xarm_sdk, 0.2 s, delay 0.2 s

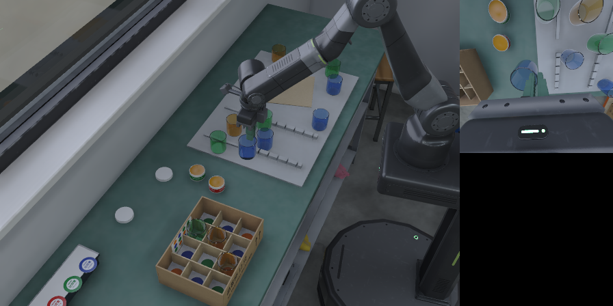R 570 114 985, 0 -1 -100, -17 -99 0, 5. Base. Camera 310 1194 2066, 20 -66 -72, -96 -28 -1
arm.set_servo_cartesian([569.7, 114.4, 984.8, 179.7, -0.3, -9.7])
arm.set_gripper_position(36)
base.move(0.0, 0.0, 0.0)

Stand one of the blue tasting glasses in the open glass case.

arm.set_servo_cartesian([551.6, 215.1, 985.1, 180.0, -0.2, -9.7])
arm.set_gripper_position(0)
base.move(0.1, 0.1, 0.0)
